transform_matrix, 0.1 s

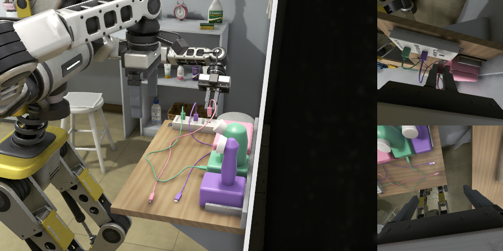R 365 -174 1106, 0 0 -100, 0 -100 0, 110. L 459 288 897, -3 -76 -65, 100 -3 0, 15. Base. Camera 590 -914 1438, -15 88 -45, 98 18 2
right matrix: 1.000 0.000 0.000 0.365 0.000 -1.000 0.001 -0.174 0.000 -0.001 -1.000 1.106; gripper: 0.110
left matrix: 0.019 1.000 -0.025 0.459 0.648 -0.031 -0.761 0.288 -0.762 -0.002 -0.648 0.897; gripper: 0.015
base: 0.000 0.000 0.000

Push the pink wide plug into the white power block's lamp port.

left matrix: 0.015 1.000 -0.022 0.458 0.649 -0.027 -0.760 0.281 -0.761 -0.003 -0.649 0.896; gripper: 0.000
